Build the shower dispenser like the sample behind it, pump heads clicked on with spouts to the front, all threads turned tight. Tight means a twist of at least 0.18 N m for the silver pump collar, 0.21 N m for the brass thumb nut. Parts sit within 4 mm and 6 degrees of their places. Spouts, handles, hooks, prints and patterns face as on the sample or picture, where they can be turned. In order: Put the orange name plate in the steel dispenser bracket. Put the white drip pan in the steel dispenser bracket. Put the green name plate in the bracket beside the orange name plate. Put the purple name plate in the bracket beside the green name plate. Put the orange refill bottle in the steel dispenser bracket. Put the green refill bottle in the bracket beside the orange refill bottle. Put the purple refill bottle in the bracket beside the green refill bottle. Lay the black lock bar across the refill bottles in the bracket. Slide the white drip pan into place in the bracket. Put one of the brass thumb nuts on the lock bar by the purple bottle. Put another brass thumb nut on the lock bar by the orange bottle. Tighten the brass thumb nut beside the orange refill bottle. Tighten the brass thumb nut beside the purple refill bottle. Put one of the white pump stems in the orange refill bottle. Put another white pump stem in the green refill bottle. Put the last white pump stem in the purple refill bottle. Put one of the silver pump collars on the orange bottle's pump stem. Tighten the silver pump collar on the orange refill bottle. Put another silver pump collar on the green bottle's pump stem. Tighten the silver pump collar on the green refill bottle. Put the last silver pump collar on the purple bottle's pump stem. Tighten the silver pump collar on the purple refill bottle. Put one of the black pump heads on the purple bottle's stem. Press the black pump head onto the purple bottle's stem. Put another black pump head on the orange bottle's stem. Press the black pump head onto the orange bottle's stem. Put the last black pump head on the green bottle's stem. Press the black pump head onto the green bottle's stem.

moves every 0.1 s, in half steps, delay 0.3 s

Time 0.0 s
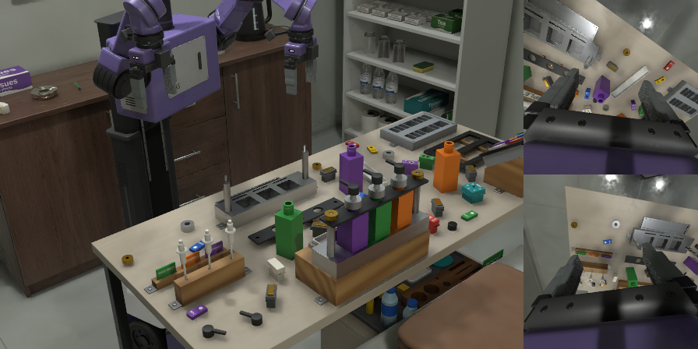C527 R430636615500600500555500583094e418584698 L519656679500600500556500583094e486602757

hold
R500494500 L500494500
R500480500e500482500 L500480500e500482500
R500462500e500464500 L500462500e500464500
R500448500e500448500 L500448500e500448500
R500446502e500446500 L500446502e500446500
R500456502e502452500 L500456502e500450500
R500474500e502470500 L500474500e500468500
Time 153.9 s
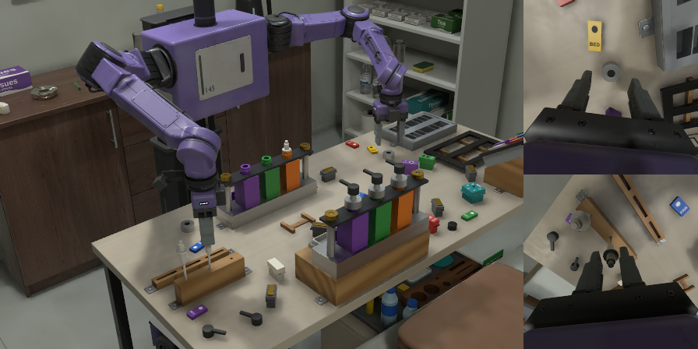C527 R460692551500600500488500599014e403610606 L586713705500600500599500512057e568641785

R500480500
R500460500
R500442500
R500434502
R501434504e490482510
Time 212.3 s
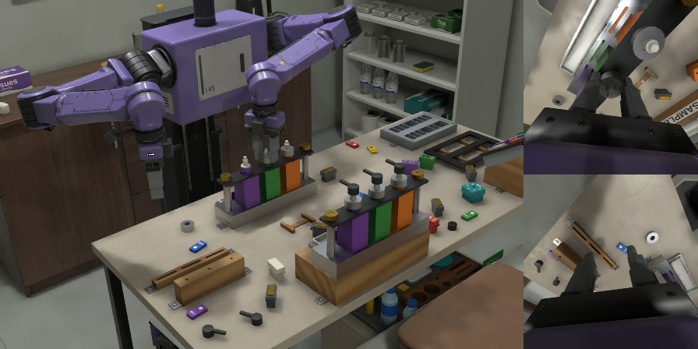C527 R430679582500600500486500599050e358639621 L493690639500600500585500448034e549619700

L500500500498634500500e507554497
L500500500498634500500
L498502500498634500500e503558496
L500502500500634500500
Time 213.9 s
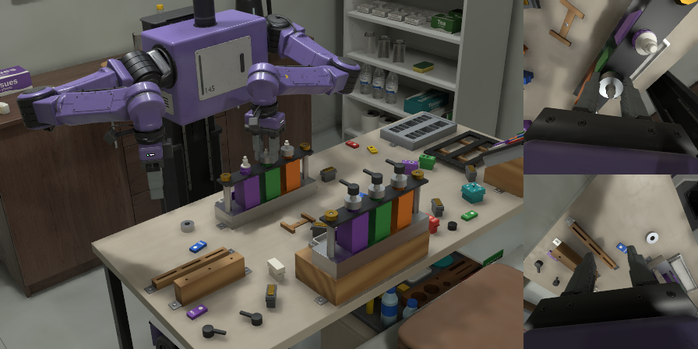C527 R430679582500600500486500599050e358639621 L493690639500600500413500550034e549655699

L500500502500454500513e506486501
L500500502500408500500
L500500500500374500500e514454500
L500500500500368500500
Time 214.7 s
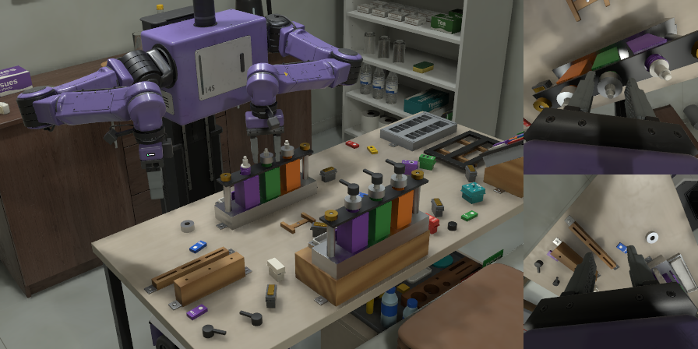C527 R430679582500600500486500599050e358639621 L493690639500600500402500482047e551649699

L500498500500366502500e504452503
L500498500500366502500
L500500502500366502500e496454499
L500498500500366500500
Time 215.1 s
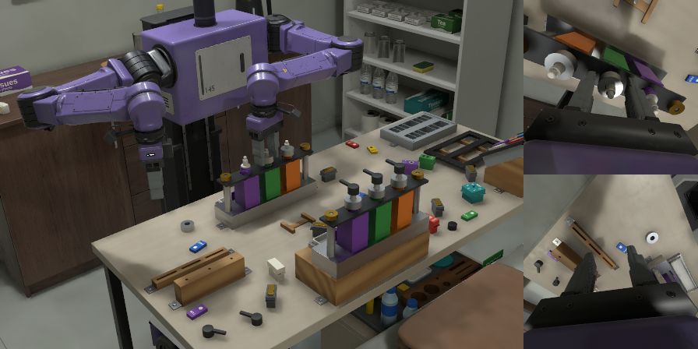C527 R430679582500600500486500599050e358639621 L493690639500600500445500416047e552640699

L500500502500366500500e492448501
L500500500500366500500
L500500500500368500500e489454502
L500498500500366502500
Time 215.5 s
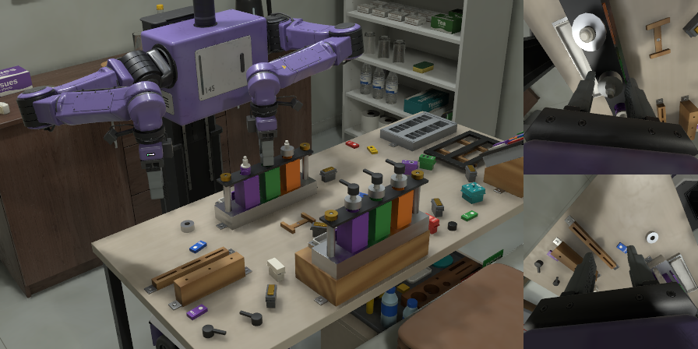C527 R430678582500600500486500599050e358639621 L493690639500600500523500403047e552631699

L500500500500366502500e485452503
L502498500500366502500
L500500500500368500500e477446504
L500498500500366500500e475448504
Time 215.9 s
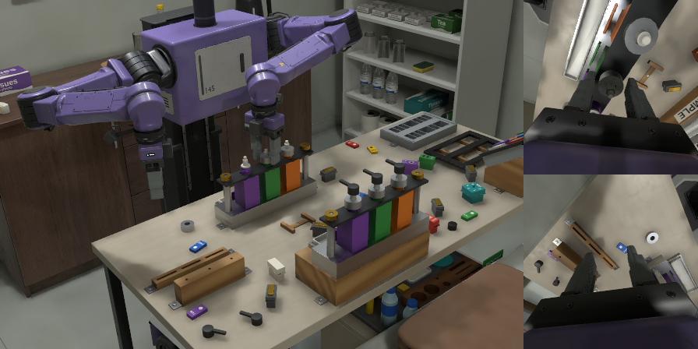C527 R430679582500600500486500599050e358639621 L493690639500600500587500450047e550621699

L500500502500366500500
L502500500500366500500e469448505
L500500502500366502500
L500498500500366502500e460450505
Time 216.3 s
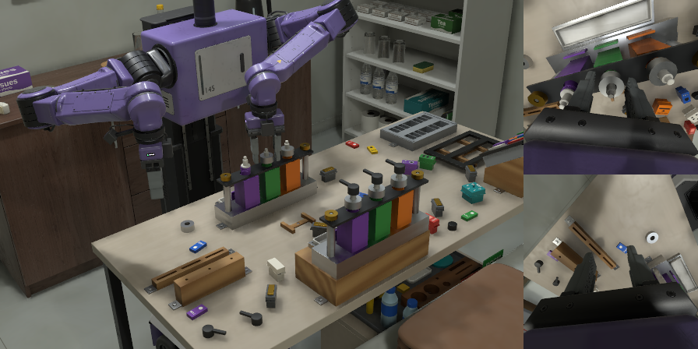C527 R430679582500600500486500599050e358639621 L493690639500600500596500529047e546612700

L500498500500366500500
L500498500500374500500e456456506
L500500500500412500500
hold
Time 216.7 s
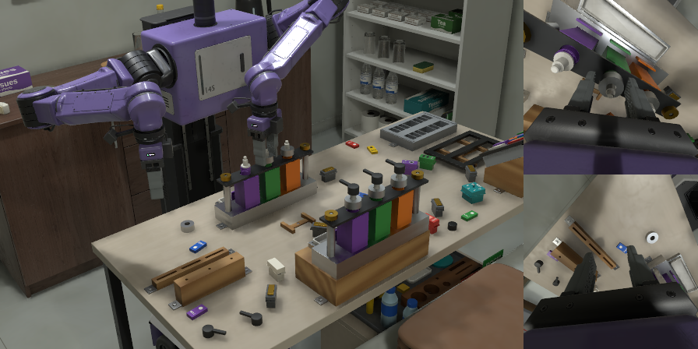C527 R430679582500600500486500599050e358639621 L493690639500600500545500589047e540602701

L502500500500488500500
hold
hold
L500500502500546500460
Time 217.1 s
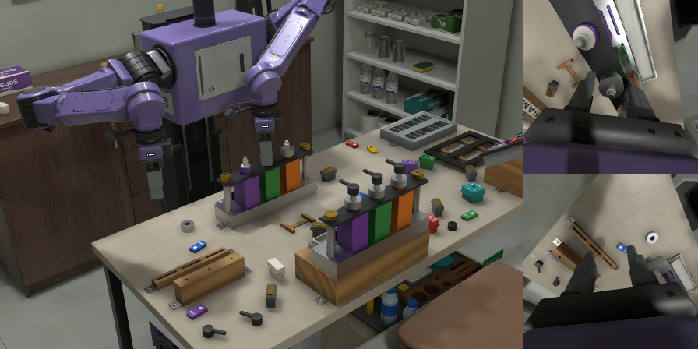C527 R430679582500600500486500599050e358640621 L493690639500600500497500600047e534596702

L498500502500590500460e537534496
L500500500500624500466
L500500500500632500500e550556495
L502500500500634500500
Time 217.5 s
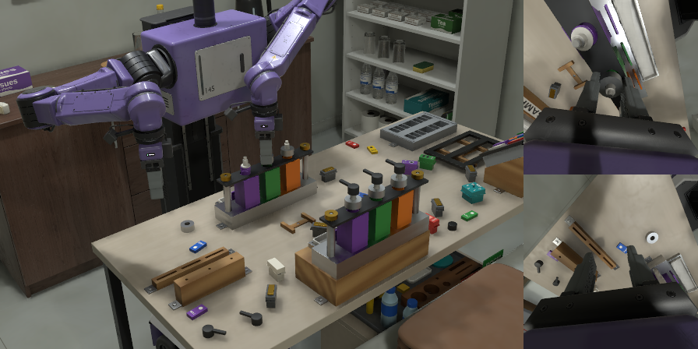C527 R430679582500600500486500599050e358640621 L493690639500600500510500599034e534596702

L500500500500634500500e541558495
L500500500500634500500
L500500500500634500500e532560493
L502500500500634500500
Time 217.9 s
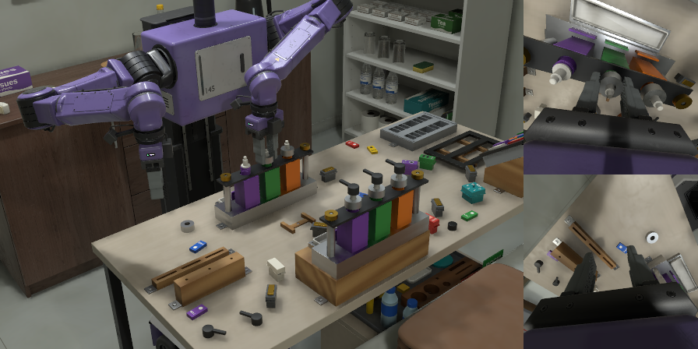C527 R430679582500600500486500599050e358640621 L493690639500600500578500562034e542605701

L502500500500634500500e525558496
L500502500500634500500
L500502500498634498500e515556495
L500500500498634498500
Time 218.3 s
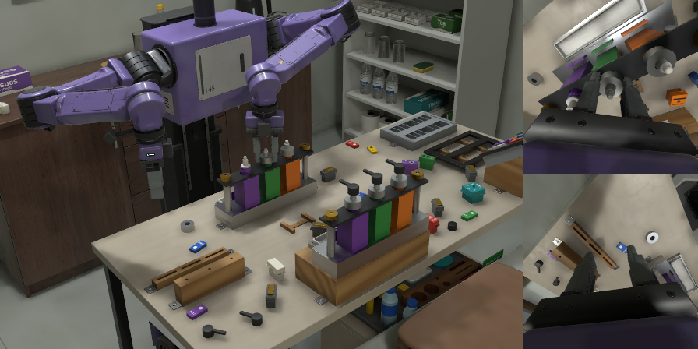C527 R430679582500600500486500599050e358639621 L493691639500600500599500486034e548615700

L500500500498634500500e513556498
L500502498500634500500e509556497
L500502498498634500500
L500502498498634500500e503554496
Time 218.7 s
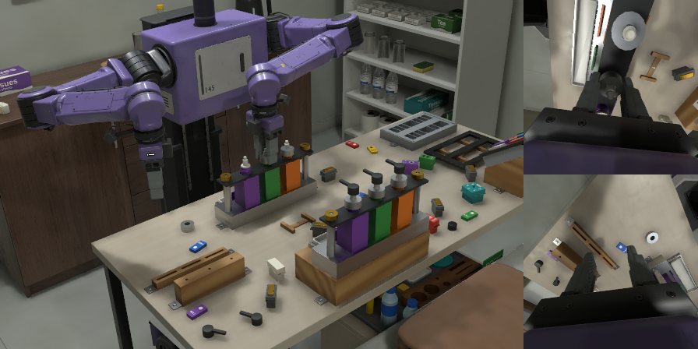C527 R430679582500600500486500599050e358639621 L493691639500600500558500418034e551624699

L500502500498634500500e504554499
L500502500498634500500e502556500
L500502500498634500500e498556500
L500502500500634500500
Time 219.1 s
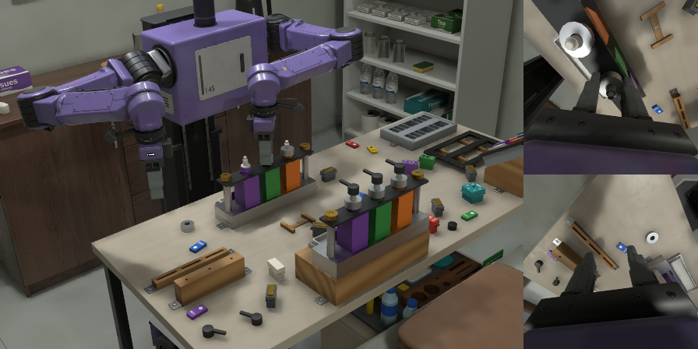C527 R430679582500600500486500599050e358639621 L493691639500600501480500402034e552633699

L500502500500634500500e494556501
L500502500500634500500
L500502500500634502500e491554503
L500502500500634502500e487554502
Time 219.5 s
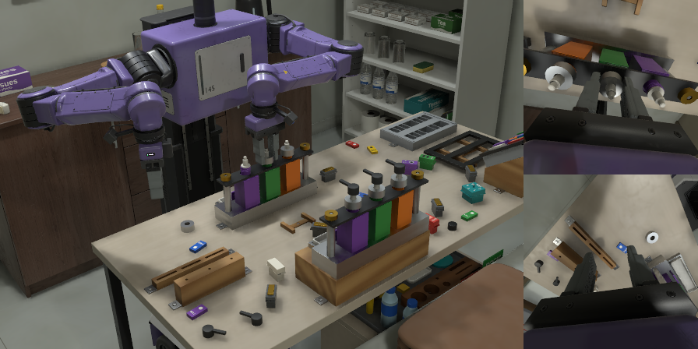C527 R430678582500600500486500599050e358639621 L493691639500600500415501447034e552643699

L500500500500626502500
L500500500500588502500
L500500500500546502500
hold
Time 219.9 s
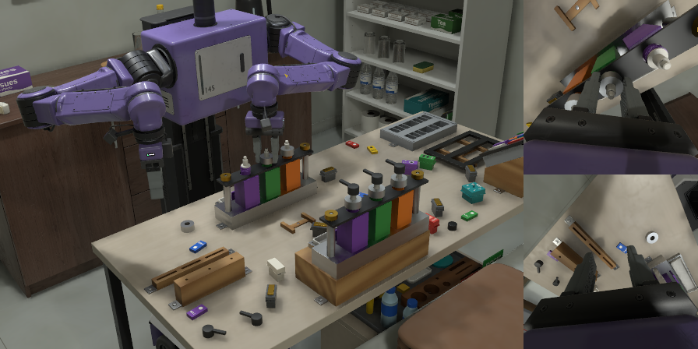C527 R430679582500600500486500599050e358639621 L493691639500600500403500525034e550652699

hold
hold
L498500500500514500500e496514501
L498502500500524500500
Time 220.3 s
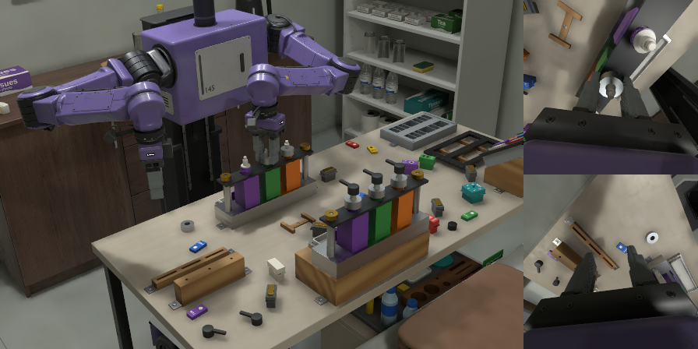C527 R430679582500600500486500599050e358639621 L494691639500600500415500552034e549655699

L498502500500524500500
hold
hold
L500500500
hold
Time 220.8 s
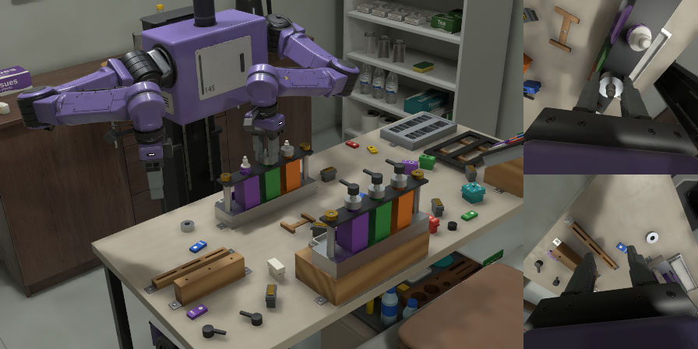C527 R430679582500600500486500599050e358639621 L493691639501600500420500560034e548657699

R500500500500500500508 L500500500500502502514
hold
hold
hold
R502500502500498500500 L500498502
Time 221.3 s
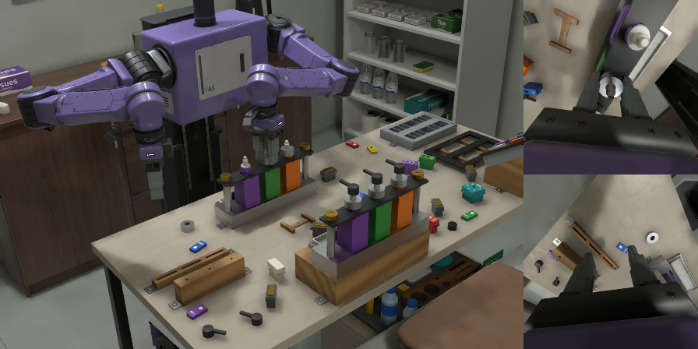C527 R430679582500600500486500599058e358639621 L493691639501600500421500561036e548657699

R505498509500488500500 L500482502
R509498520500474500500 L502460500
R514510535500452500500 L512438500500496500500
R518528550500432500500 L527426499500488502500
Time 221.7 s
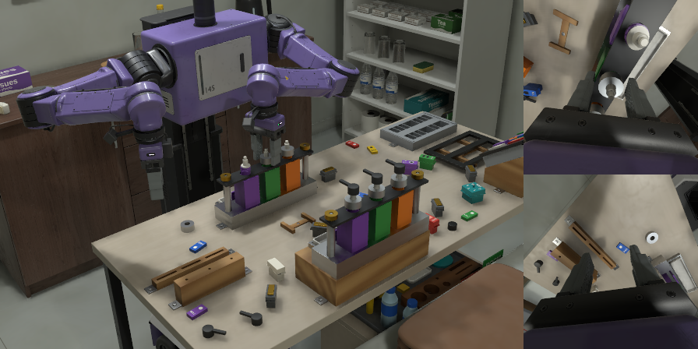C527 R430679582500600500486500599058e358639621 L493691639500600500421500562048e548658699

R521548563500416500500 L559434498502474502500e530450515
R525560567500406500500e494530509 L590452496503460505500
R524570571500404500500 L619482495505450507500
R524574571500402500500 L631506495505444509500
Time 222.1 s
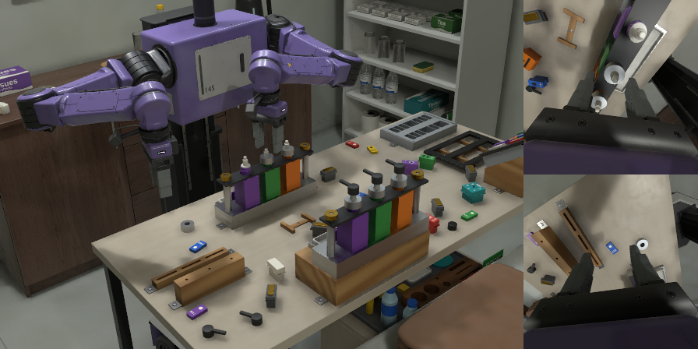C527 R433681588500600500456500590058e358640622 L496680639500600500419500559048e550650698

R522578573500404500500 L635526494503442509500
R518582572500404498500 L633538493503440509500
R514582568500410498500 L631550493501442508500e531536554
R512580559502420498500 L629556493501444506500e522540547
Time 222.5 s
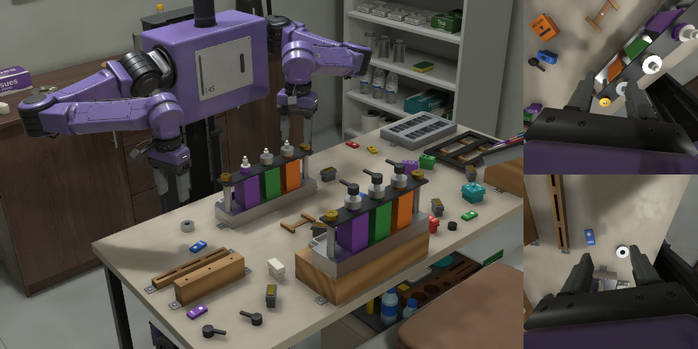C527 R437694600499600500414500551058e357645623 L516677638495600502405495532048e558646706

R508568544500440500500 L627564492499444506500e515546541
R507554530500462500500 L625570492499446506500
R503532515500480500500 L621576493499446508500
L617580492499448506500
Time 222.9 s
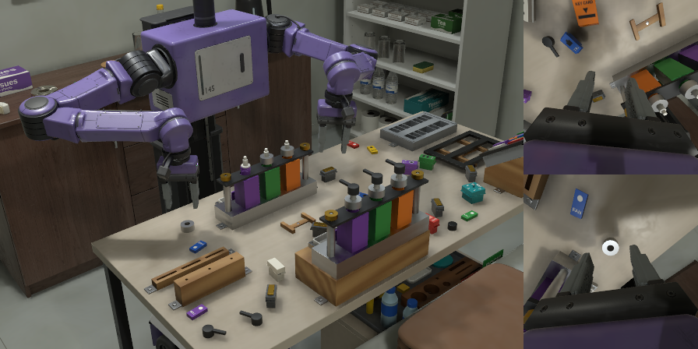C527 R439708612500600500400500501058e356647624 L539686637489599500401489497048e564651715

L609586493497452506500
L595588493497460504500e492536511
L568578496496472501500e491534506
L539564497498482502500e489528502
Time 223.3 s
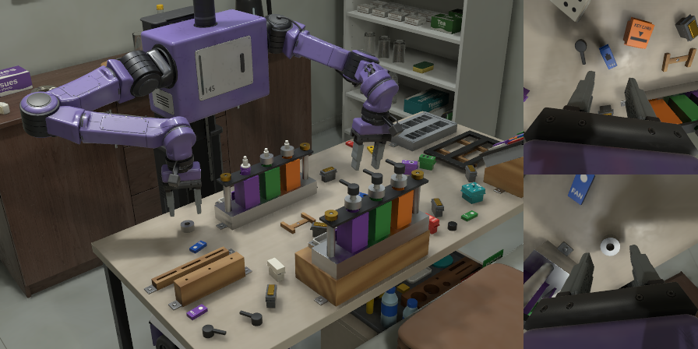C527 R440714615500600500401500488058e358644622 L560699635486599495408485465048e566657721

L517538497
hold
hold
hold
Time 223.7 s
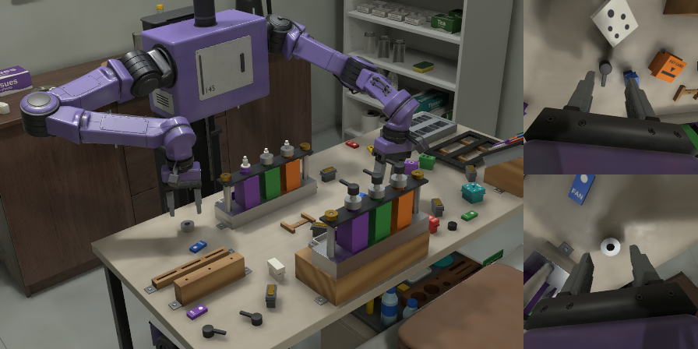C527 R440713615500600500401500488058e358644622 L572712635484598491415482450048e564663722

hold
hold
R500524500
R500546498
R500562500
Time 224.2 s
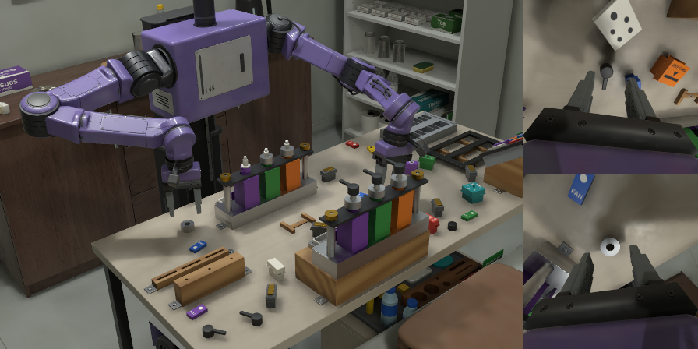C527 R440714615500600500401500488058e358644622 L572713635485598491415482450048e564664722

R500560500
R502542500
hold
hold
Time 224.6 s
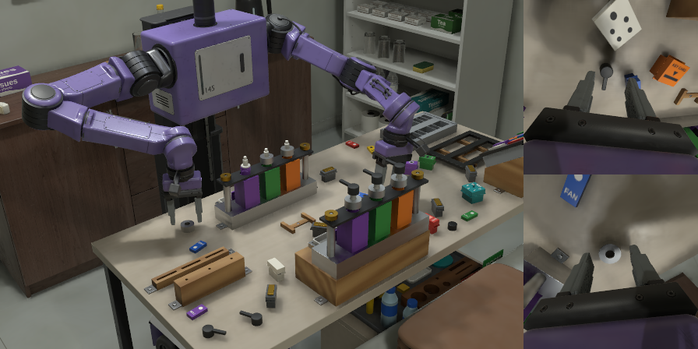C527 R440721614499600500401499488058e361638619 L572713635485598491415482450048e564664722

hold
hold
R500500500500500500460
R500500500500500500460
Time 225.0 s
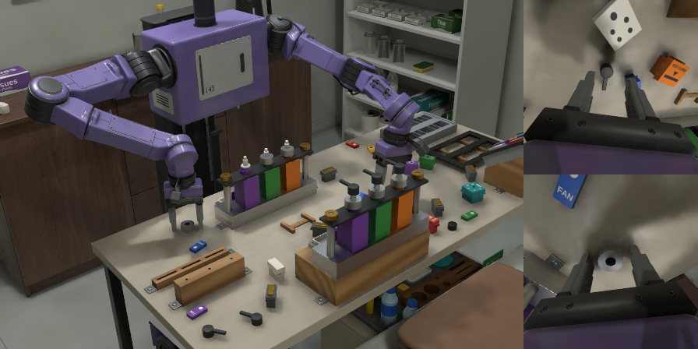C527 R440725614500600500401500488058e365632615 L572713635485598491415482450048e564664722

R500500500500500500460
R500500500500500500490
R500500500500500500490
R500500500500500500490
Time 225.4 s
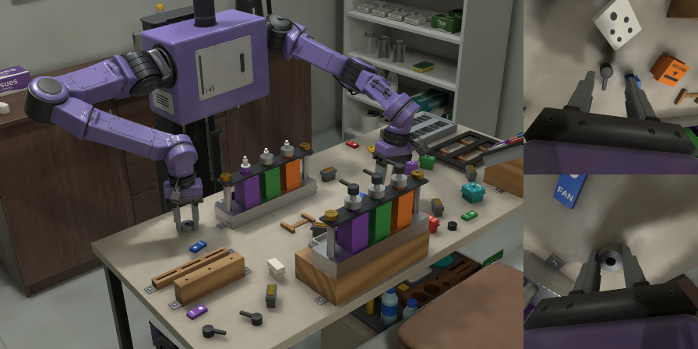C527 R440725614500600500401500488035e365632616 L572713635485598491415482450048e564664722

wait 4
R498476500
R500448500
R506410501500494498500e455572539
R511384504500484500500
R524368504500468500500
R538364505500452502500
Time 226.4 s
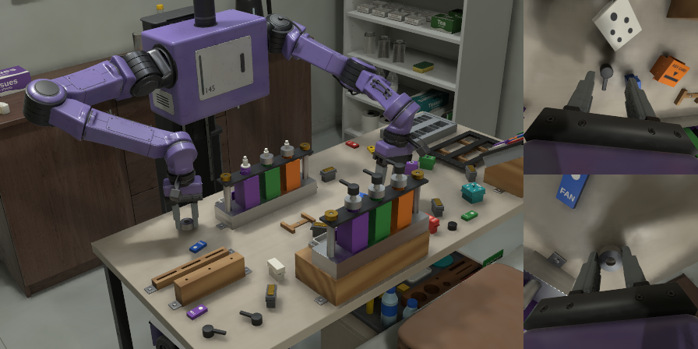C527 R440722614500600500401500488035e362636618 L572714634485598491415482450048e564664722

R554370506500434502500
R563380511500420502500
R572394517502408500500
R577406522502400500500e578400482
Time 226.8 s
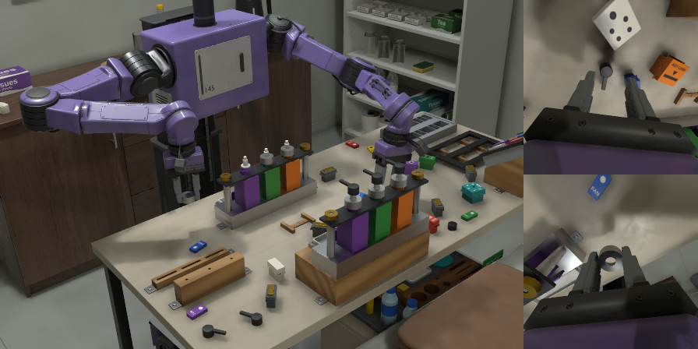C527 R443700615501600500404501473035e360637620 L572713635485598491415482450048e564664722

R581420527502396498500
R582430529502394498500
R581442533502394498500
R578452538500394498500
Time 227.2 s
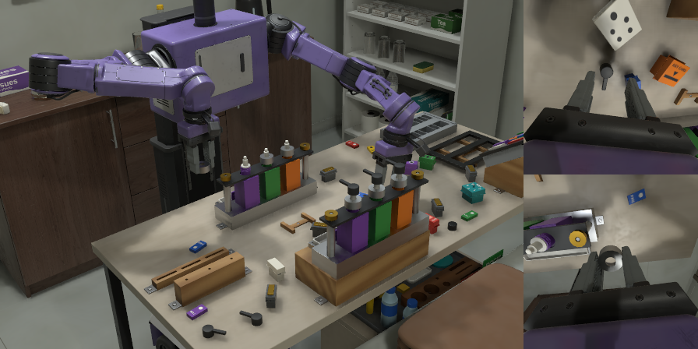C527 R455681617499600500430499429035e372614615 L572713635485598491415482450048e564664722

R574466542500398498500
R566478540500406498500
R553496534502424500500
R538508525502446498500
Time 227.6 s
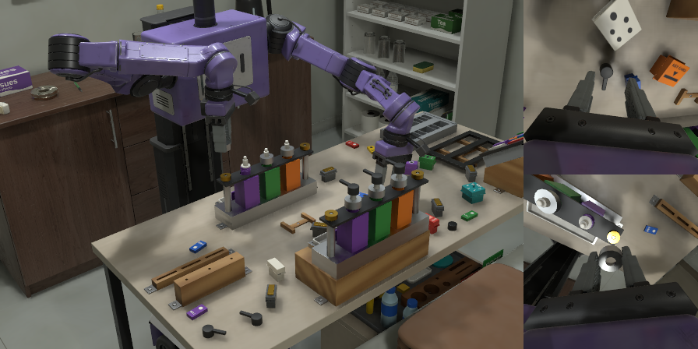C527 R469670622499600500486500401035e386604613 L572713635485598491415482450048e564664722

R520510514500470498500
R507506507
hold
R500500502
